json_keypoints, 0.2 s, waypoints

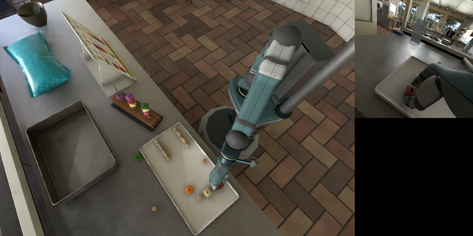R 402 446 30, -14 31 -94, 91 42 0, 17, tips 16 25 124, 15 70 125, 7 43 74. Camera 583 477 810, -9 -43 -90, -97 23 -1
{"arm": {"points": [418.7, 409.2, 142.4, 384.8, 438.6, 29.6, 418.2, 454.3, 29.6], "thumb": [15.6, 24.8, 124.0], "index": [15.4, 70.3, 125.1], "middle": [6.5, 43.3, 74.1]}}

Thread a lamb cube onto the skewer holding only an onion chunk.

{"arm": {"points": [418.8, 409.1, 142.4, 386.9, 439.5, 29.6, 416.0, 453.2, 29.7], "thumb": [15.5, 26.4, 124.6], "index": [15.4, 67.8, 125.3], "middle": [6.5, 43.2, 73.3]}}
